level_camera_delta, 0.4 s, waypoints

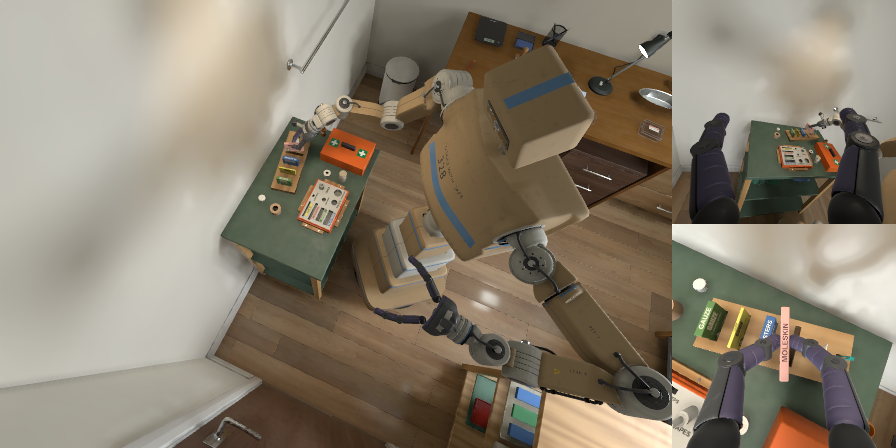R -143 1148 804, -60 80 -2, -2 1 100, 5, tips 0 -10 146, 0 11 146. L 170 730 117, -81 7 59, 53 -37 77, 126, tips 0 75 146, 0 -74 147. Base. Camera 2075, 3 94 35, 100 -4 0

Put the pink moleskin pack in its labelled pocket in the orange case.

R537502384498447502495t500509496i500487494 L500500500 B500500500
